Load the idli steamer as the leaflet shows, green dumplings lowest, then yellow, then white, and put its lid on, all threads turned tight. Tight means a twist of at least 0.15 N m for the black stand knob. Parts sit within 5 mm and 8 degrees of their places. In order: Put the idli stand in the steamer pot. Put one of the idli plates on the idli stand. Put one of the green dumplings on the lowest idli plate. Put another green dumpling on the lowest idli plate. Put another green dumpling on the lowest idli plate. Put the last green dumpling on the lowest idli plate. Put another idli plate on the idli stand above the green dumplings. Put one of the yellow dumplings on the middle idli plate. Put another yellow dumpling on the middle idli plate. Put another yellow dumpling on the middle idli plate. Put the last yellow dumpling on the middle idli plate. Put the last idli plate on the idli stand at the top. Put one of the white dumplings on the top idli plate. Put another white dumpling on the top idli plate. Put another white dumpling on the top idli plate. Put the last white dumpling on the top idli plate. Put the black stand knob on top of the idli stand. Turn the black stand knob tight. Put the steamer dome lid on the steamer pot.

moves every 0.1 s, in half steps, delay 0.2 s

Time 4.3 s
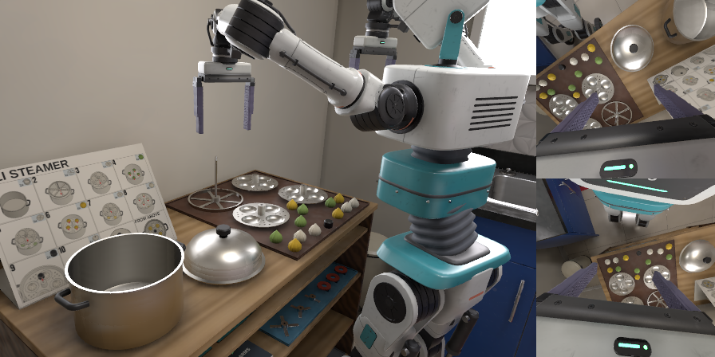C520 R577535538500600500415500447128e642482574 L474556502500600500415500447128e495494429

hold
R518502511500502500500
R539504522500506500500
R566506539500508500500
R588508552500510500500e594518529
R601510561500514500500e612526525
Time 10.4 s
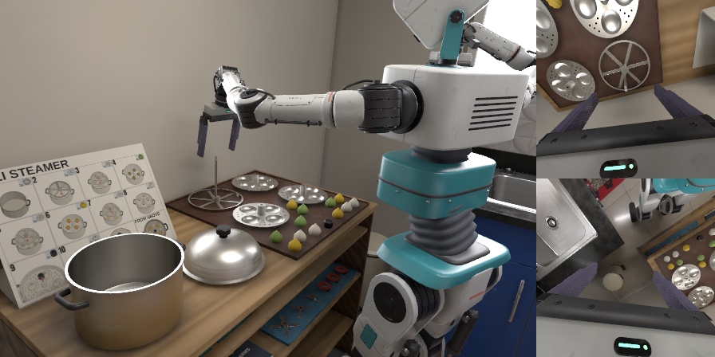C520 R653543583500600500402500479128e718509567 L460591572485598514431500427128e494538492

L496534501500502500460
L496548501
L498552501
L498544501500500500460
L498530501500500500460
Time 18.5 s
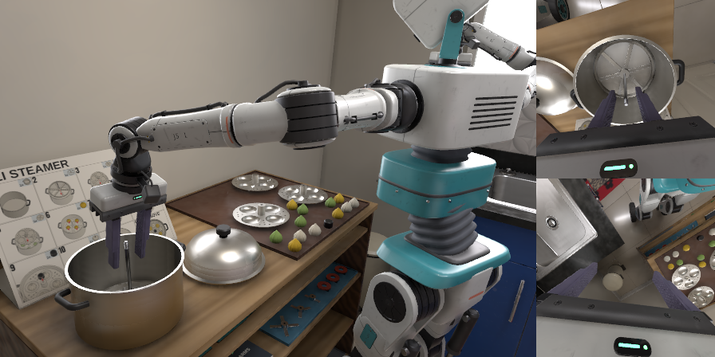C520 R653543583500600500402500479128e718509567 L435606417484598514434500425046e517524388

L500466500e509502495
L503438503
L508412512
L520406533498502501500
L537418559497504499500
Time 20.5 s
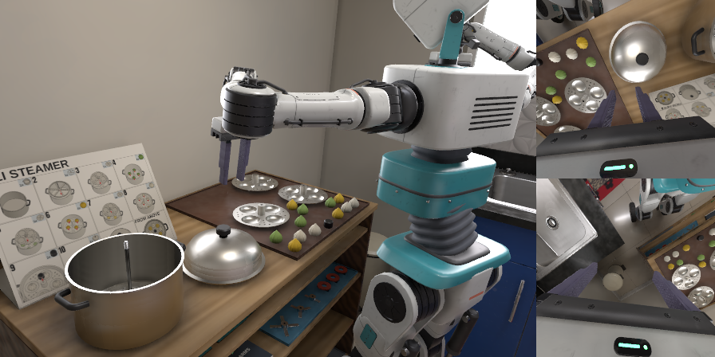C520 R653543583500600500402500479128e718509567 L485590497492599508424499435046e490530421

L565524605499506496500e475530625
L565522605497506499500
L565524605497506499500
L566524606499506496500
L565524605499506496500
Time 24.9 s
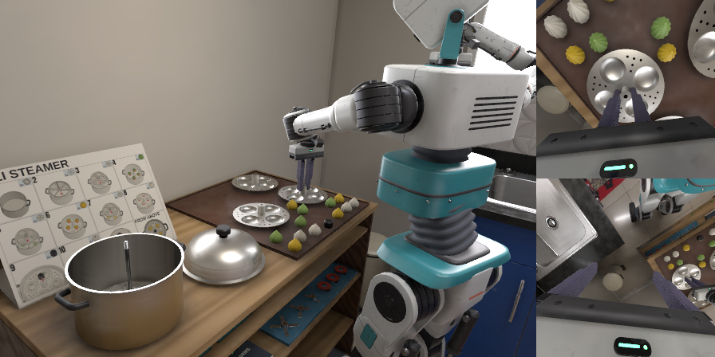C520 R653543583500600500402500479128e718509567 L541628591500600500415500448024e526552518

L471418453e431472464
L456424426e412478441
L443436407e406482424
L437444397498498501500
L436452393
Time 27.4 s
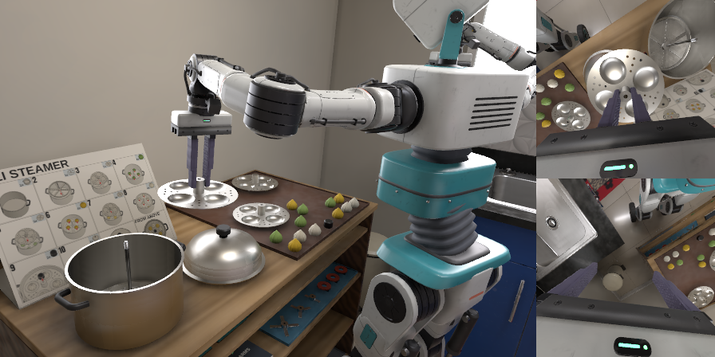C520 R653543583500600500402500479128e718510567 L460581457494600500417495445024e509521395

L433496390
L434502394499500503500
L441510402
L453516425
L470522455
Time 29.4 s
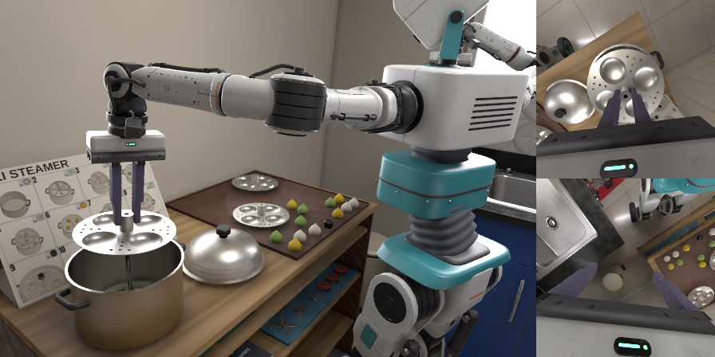C520 R653543583500600500402500479128e718510567 L437585417492600499417493444024e513520392

hold
hold
L498502501
L498504501
hold
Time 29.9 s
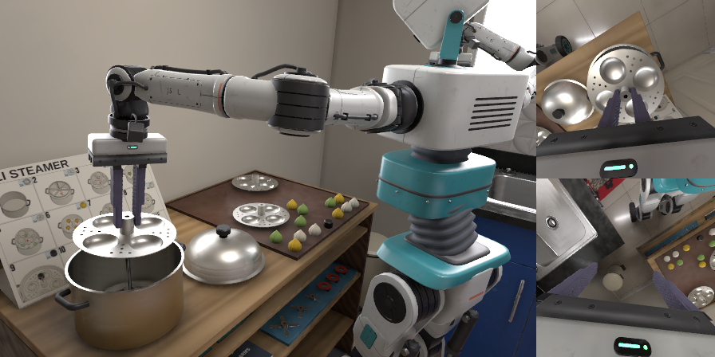C520 R653543583500600500402500479128e718510567 L437586417491600499418492444024e513520391

hold
hold
L500506500e500506500
L502512499e501508497
L502514499
L503514501
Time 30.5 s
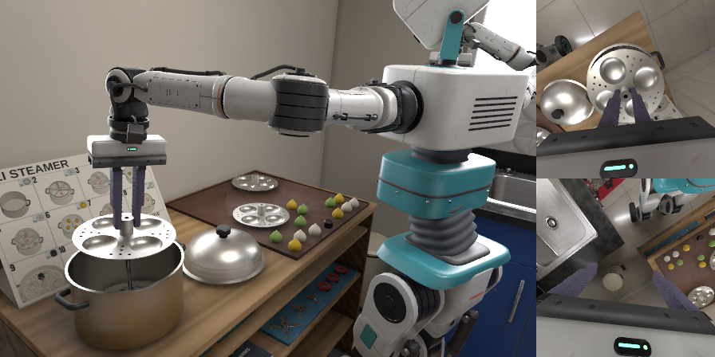C520 R653543583500600500402500479128e718510567 L437588417491600499418492444024e513521391

L503516501
L502516499
L502510499
hold
L503500501
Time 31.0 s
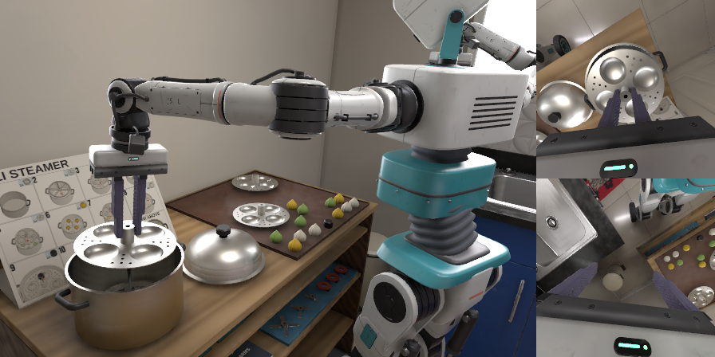C520 R653543583500600500402500479128e718509567 L437592417491600499418492444024e513521391

hold
L502500499499502498500
L498504501501502489500
L496510499502500482500
L497528499
L500546500
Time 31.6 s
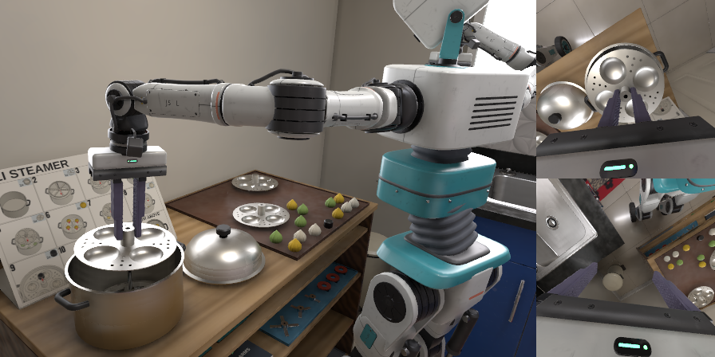C520 R653543583500600500402500479128e718509567 L437593417496600500417497444024e509522394

L500560500500502500500
L500570500
L500574500
L500572500
L500568500
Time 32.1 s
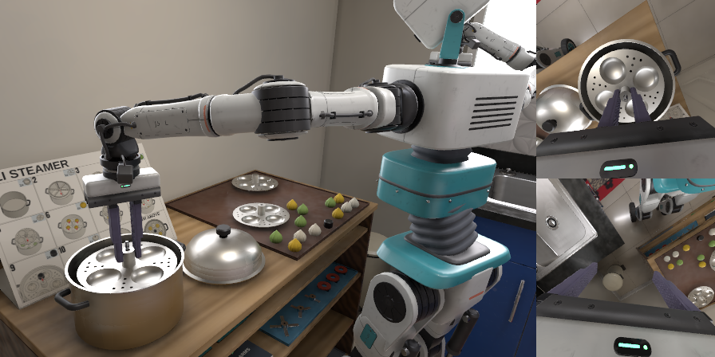C520 R653543583500600500402500479128e718509567 L436609417500600500416500445024e506524397

L500562500
L500544500
L500526500
L500510500
L500502500
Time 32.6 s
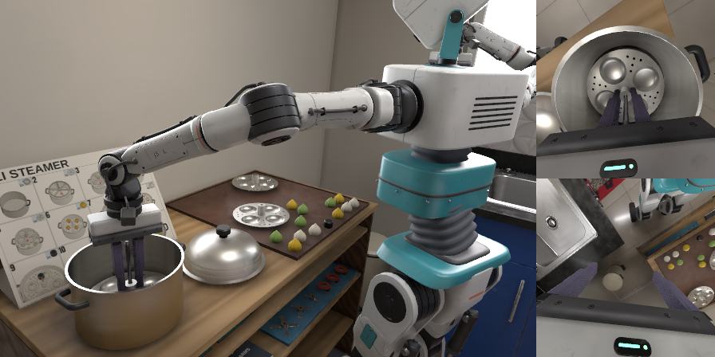C520 R653543583500600500402500479128e718509567 L436625417500600500417500445024e503526401

hold
hold
L500502500500500500522
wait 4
L500500500
L500486500
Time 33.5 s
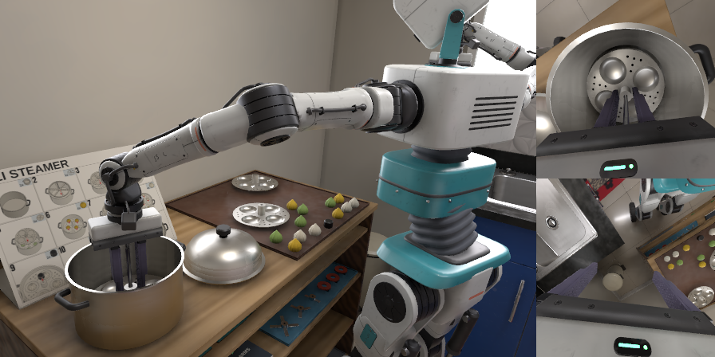C520 R653543583500600500402500479128e718509567 L436626417500600500417500445046e502526401

L500464500
L500434500e522498478
L501404504e524492477
L501386508500498500500e518486483
L499378515e508486493
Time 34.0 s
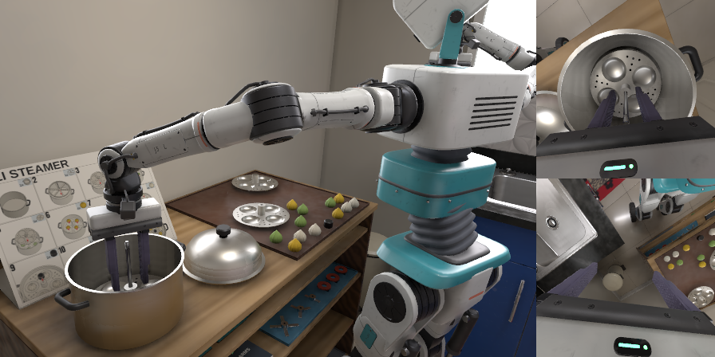C520 R653543583500600500402500479128e718509567 L436612417499600500417500445046e506525397

L498374526e497490503
L498376539499498498500e487498513
L498386556
L494396574500498500500
L494414593
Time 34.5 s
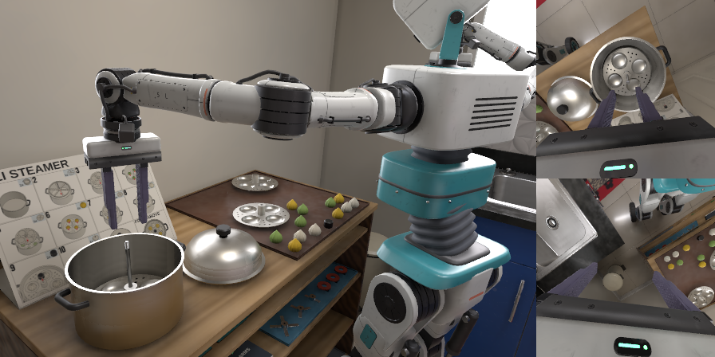C520 R653543583500600500402500479128e718509567 L436581424499600500417499444046e505523398

L495434609499498498500
L496458594
L500484555
L502496525
L503500514
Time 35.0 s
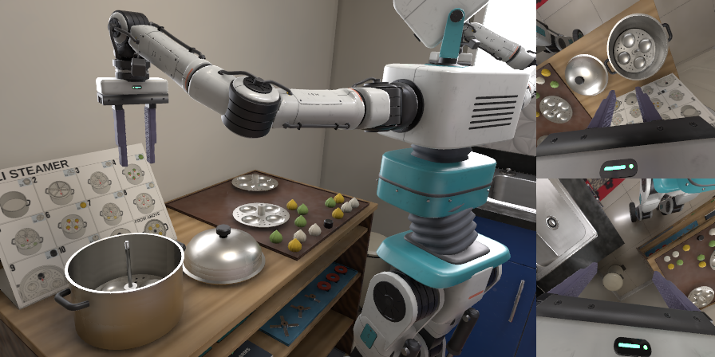C520 R653543584500600500402500479128e718509567 L434562448499600500418499442046e494525413

L501500516
L501498516
L503498514
L503502509502498499500
L504506499502496499500e502502495
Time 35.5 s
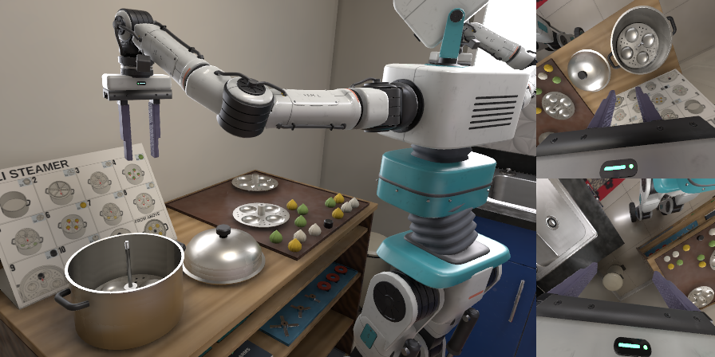C520 R653543583500600500402500479128e718509567 L435562452500600500418499442046e492526415

L503504497e502502495
L502496512e520410485
L501492529500502500500e521388493
L500484544e515386506
L500474561e503396522
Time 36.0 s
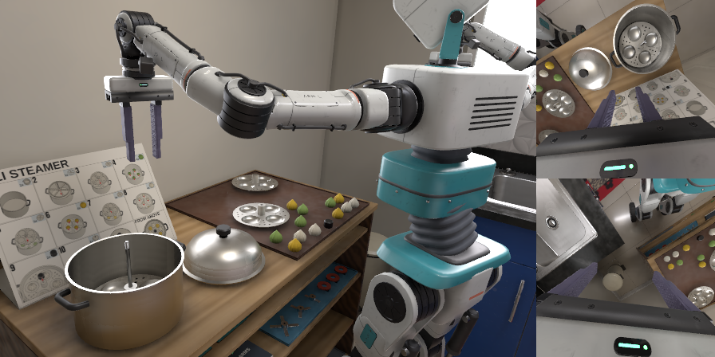C520 R653543583500600500402500479128e718510567 L436564451501600501420502440046e495524412

L502476573
L502482573
L504490562
L505498539
L506502523500500500500e499480511
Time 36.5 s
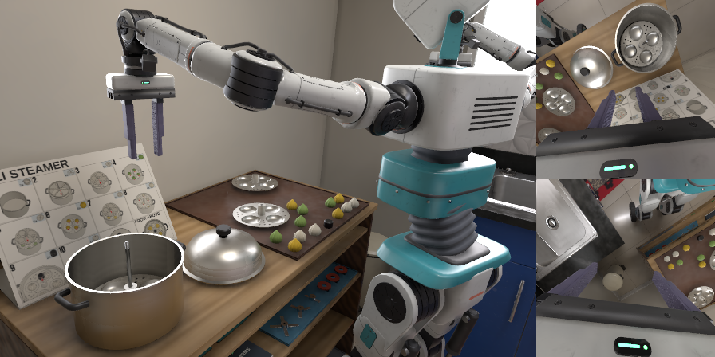C520 R653543583500600500402500479128e718509567 L436561458500600500419500441046e495510415

L532508550e504476507
L563518584500498500500e501480510
L585528589e501496502
L597538575502496499500e500510494
L605544561e501516489
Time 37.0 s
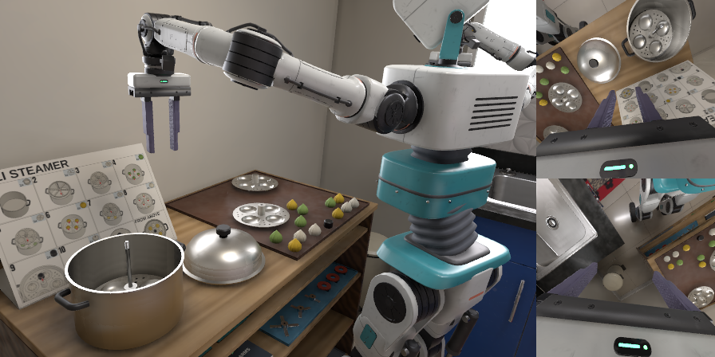C520 R653543583500600500402500479128e718509567 L446564474499600499419499441046e495505418

L610548551e499514492
L612552544501498497500
L613558540
L611564534501498497500
L607568533502498499500
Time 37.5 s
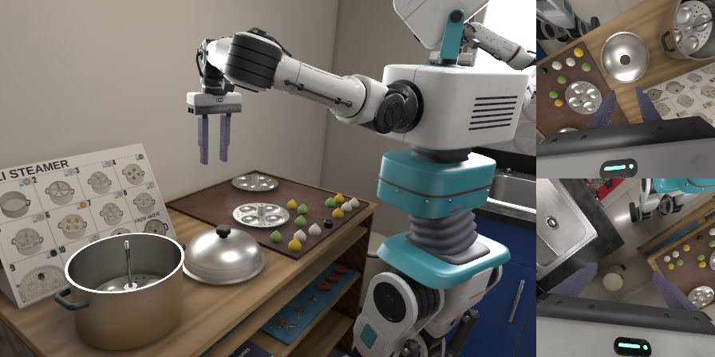C520 R653543583500600500402500479128e718509567 L476577489499600499421499439046e495507417

L600576533502498499500
L593584532502498499500
L581596527502498499500
L569604523501498497500
L551606519
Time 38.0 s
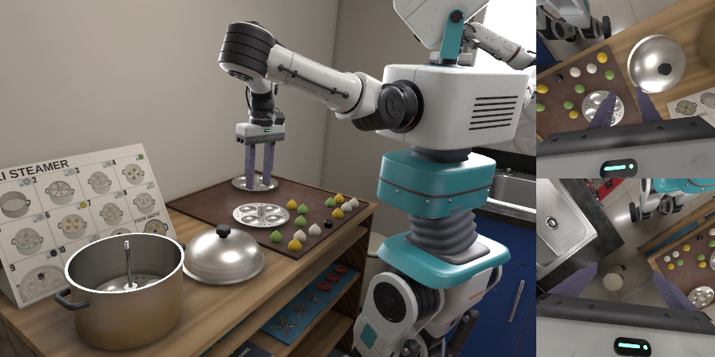C520 R653543583500600500402500479128e718509567 L503598498499600499422498438046e491500433

L532600512
L517576507
L505550502
L501524502
hold
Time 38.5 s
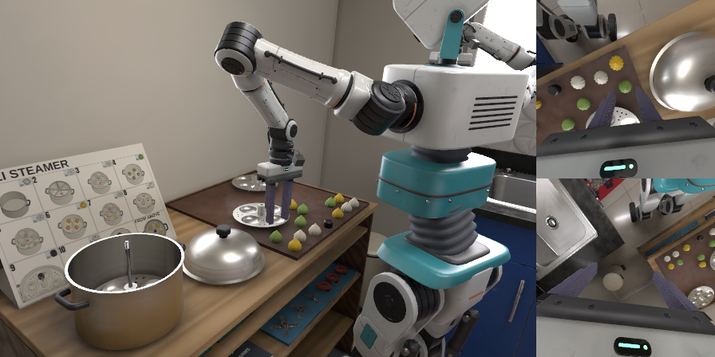C520 R653543583500600500402500479128e718509567 L514623501500600499422499437046e487505455

L498500501
hold
L498504501
L498524501
L498542501
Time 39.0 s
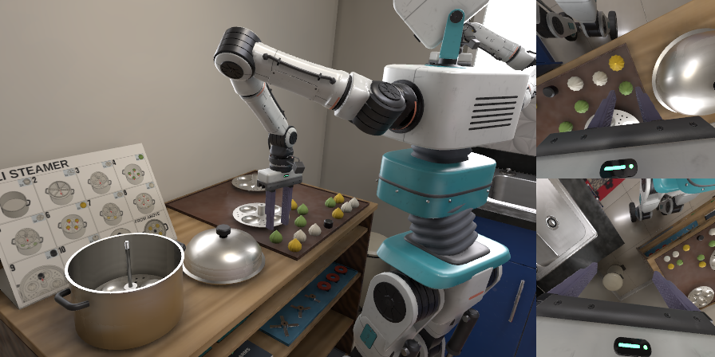C520 R653543583500600500402500479128e718509567 L514625501500600500422500437046e486505455

L497548499
L500542500e498516530
L500524500e501506521
hold
hold
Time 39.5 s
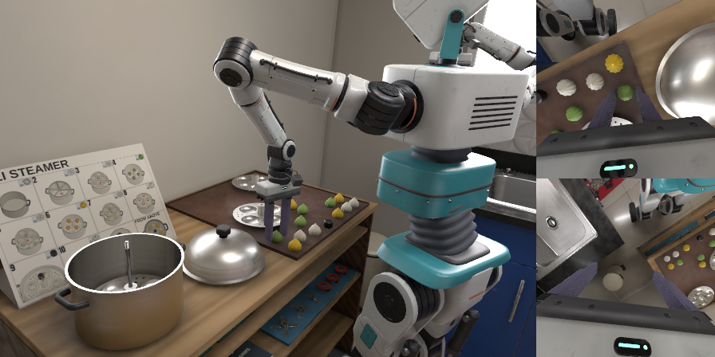C520 R653543583500600500402500479128e718510567 L514635501500600500422500437046e486510462

hold
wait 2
L500500500500500500497
L500500500500498500496
hold
L500500500500500500500
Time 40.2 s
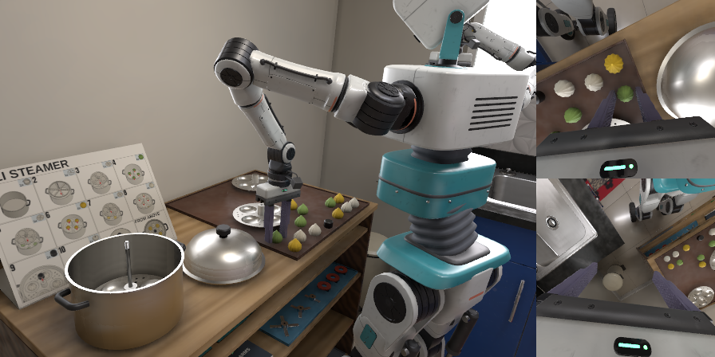C520 R653543583500600500402500479128e718510567 L514635501500600500422500437046e486510462

L500500500500500500497
hold
L500500500500500500497
hold
hold
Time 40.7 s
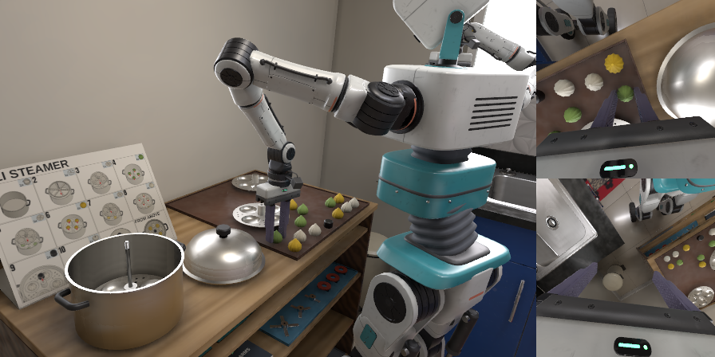C520 R653543583500600500402500479128e718510567 L514635501500600500423500437037e486510462

L500500500500500500497
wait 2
L500492500
L500476500500500500497
L494456496500500500496
L487434486500498500508
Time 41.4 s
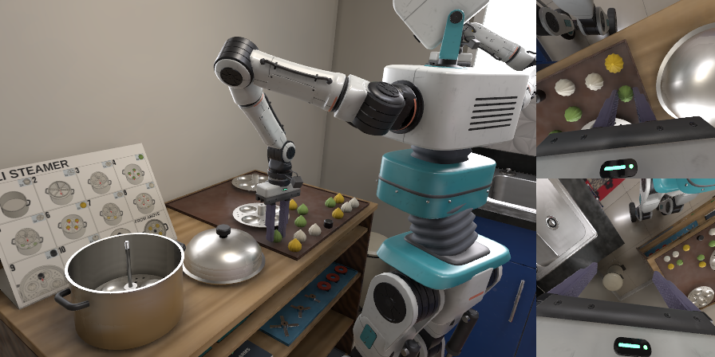C520 R653543583500600500402500479128e718510567 L514633501500600500423500437034e486509461

L476430472500496500508
L466442461498492501500
L459454455498488501508e513510390
L459458453498486501500e520508398
L458462451498486501500e532472432
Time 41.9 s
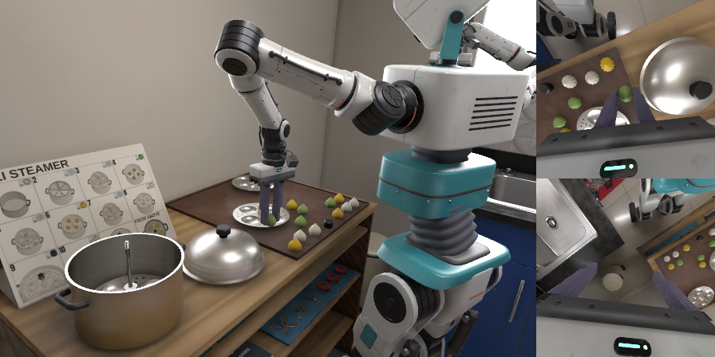C520 R653543583500600500402500479128e718510567 L506617493500600501427501432032e489504435

L455464450498484501500e540446455
L450464445498482501500e545440459
L439460432498478501500e553438458
L428456419498472501500
L422454415498468501500
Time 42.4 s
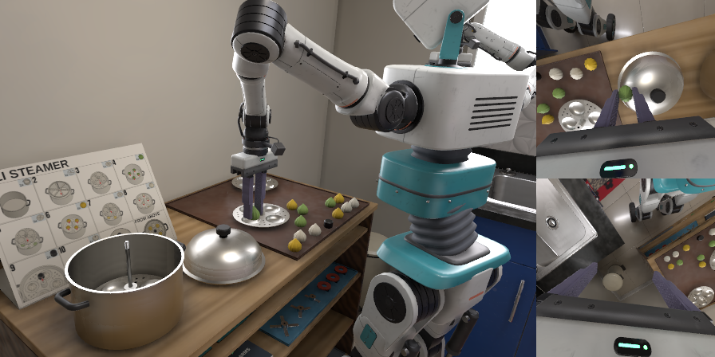C520 R653543583500600500402500479128e718509567 L491605476500600501441501419031e501491420

L424456414498466501500
L424460414498466501500
L422462415498464501500
L422462413498464501500
L422464413498466501500
